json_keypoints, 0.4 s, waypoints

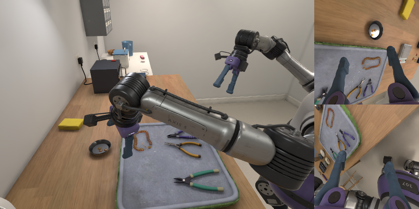R 405 171 159, 11 48 -87, -23 -84 -49, 100. L 543 625 115, 45 -13 -88, 84 -26 47, 100. Camera 184 890 465, 55 -68 -48, -78 -63 -1
{"right": {"points": [391.9, 114.4, 264.0, 419.1, 221.9, 188.6, 390.9, 121.1, 130.1]}, "left": {"points": [489.3, 640.7, 220.5, 594.0, 609.8, 142.7, 493.0, 640.8, 86.4]}}

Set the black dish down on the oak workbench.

{"right": {"points": [392.6, 114.1, 263.7, 419.5, 222.1, 188.8, 391.6, 121.5, 129.8]}, "left": {"points": [482.0, 641.0, 226.5, 586.7, 609.2, 148.8, 485.5, 640.5, 92.3]}}
